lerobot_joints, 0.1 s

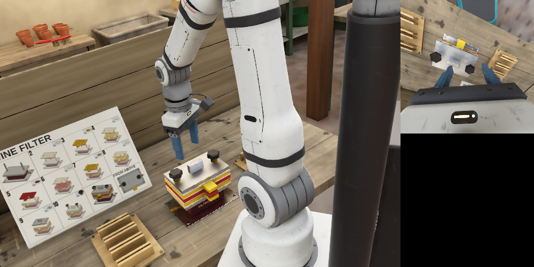R joints 34 2 134 0 44 153, 340 -186 251, 0 0 -100, 11 99 0, 70. Torso joints 565. Base. Camera -66 512 771, 39 -76 -52, -91 -38 -14
{"j1.pos": 33.6, "j2.pos": 2.0, "j3.pos": 133.8, "j4.pos": 0.0, "j5.pos": 44.3, "j6.pos": 152.6, "grip.pos": 63, "t1.pos": 565.0, "forward.pos": 0.0, "left.pos": 0.0, "turn_left.pos": 0.0}

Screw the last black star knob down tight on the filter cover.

{"j1.pos": 34.0, "j2.pos": 1.2, "j3.pos": 133.8, "j4.pos": -0.2, "j5.pos": 45.4, "j6.pos": 152.3, "grip.pos": 63, "t1.pos": 564.9, "forward.pos": 0.0, "left.pos": 0.0, "turn_left.pos": 0.0}
